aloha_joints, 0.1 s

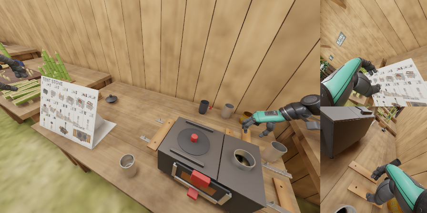R joints 69 70 -57 62 115 -72 -75, 549 -481 99, -1 -1 -100, 55 84 -1, 46, tips 15 16 124, 24 77 126, 7 77 126, -10 40 66, -22 39 59. L joints 98 99 -66 117 73 -44 28, 558 420 375, 47 -1 -88, -88 0 -47, 34, tips 15 -22 124, 24 -72 126, 6 -71 125, -10 -40 66, -21 -39 60. Torso joints 147. Base. Head -3 23. Camera 206 -5 536, 79 -5 -61, -5 -100 1
[1.710, 1.721, -1.144, 2.037, 1.283, -0.773, 0.484, 0.36, 0.015, -0.022, 0.124, 0.024, -0.072, 0.126, 0.006, -0.071, 0.125, -0.010, -0.040, 0.066, -0.021, -0.039, 0.060, 1.206, 1.223, -0.987, 1.091, 2.012, -1.262, -1.302, 0.48, 0.015, 0.016, 0.124, 0.024, 0.077, 0.126, 0.007, 0.077, 0.126, -0.010, 0.040, 0.066, -0.022, 0.039, 0.059, 0.147, 0.000, 0.000, 0.000, -0.051, 0.401]

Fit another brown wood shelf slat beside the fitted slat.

[1.710, 1.722, -1.144, 2.037, 1.282, -0.773, 0.484, 0.36, 0.015, -0.022, 0.124, 0.024, -0.071, 0.126, 0.006, -0.071, 0.125, -0.010, -0.041, 0.066, -0.021, -0.039, 0.060, 1.161, 1.201, -0.982, 1.043, 2.034, -1.237, -1.361, 0.48, 0.015, 0.016, 0.125, 0.024, 0.077, 0.126, 0.007, 0.077, 0.126, -0.010, 0.040, 0.065, -0.021, 0.039, 0.060, 0.147, 0.000, 0.000, 0.000, -0.052, 0.401]
